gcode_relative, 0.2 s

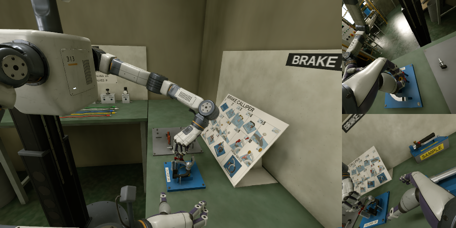R 538 -264 84, 18 91 -36, 98 -20 0, 96, tips 15 -12 123, 21 106 124, 4 106 125, -13 107 122, -28 104 102. L 534 -25 67, -1 -1 -100, 88 47 -1, 6, tips 21 -36 124, 24 -58 126, 5 -55 124, -10 -41 58, -21 -41 52. Base. Camera 520 -575 474, -6 93 -37, 100 8 2

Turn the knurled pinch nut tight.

T2 G91 G1 X0.3 Y-0.5 Z0.0 A0.3 B0.2 C-14.3 S0.0
T2 M100 (thumb) -2.3 -0.2 -0.1
T2 M100 (index) -0.3 1.5 -0.8
T2 M100 (middle) 0.9 -2.0 1.3
T2 M100 (ring) 0.1 -0.7 -1.3
T2 M100 (little) -0.2 -1.0 -1.7
